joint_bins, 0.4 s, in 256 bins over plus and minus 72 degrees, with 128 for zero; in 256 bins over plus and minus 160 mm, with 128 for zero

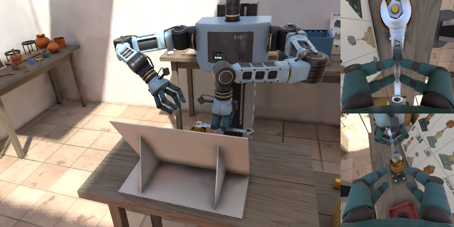R joints 75 74 -74 118 -64 53 -130, 454 -144 996, 19 72 -67, 97 -26 0, 39, tips 19 -28 131, 19 28 131, -19 27 131, -19 -27 131. L joints 85 21 -83 89 -95 94 -116, 480 38 927, 0 -1 -100, -100 6 0, 8, tips 19 12 109, 19 -12 109, -19 -11 109, -19 12 109. Torso joints 660. Base. Camera 1336 197 1503, -80 -34 -50, -34 94 -9

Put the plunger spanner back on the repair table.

128 128 128 128 128 128 128 89 128 128 128 128 128 128 128 128 128 128 128 128 128 133 128 135 128 128 135 0 128 128 128 128 128 128 128 128 128 128 128 128 128 128 128 128
